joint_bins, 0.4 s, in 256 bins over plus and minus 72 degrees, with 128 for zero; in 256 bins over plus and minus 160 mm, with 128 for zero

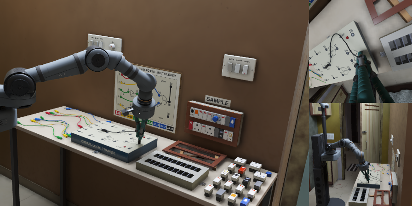R joints 73 -34 64 59 6 65 -80, 560 -392 93, 26 21 -94, 21 -97 -15, 6. Torso joints 773. Base. Camera -688 -1132 682, 84 46 -28, 49 -87 7

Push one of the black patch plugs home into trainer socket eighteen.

127 129 130 127 128 128 128 0 128 128 128 128
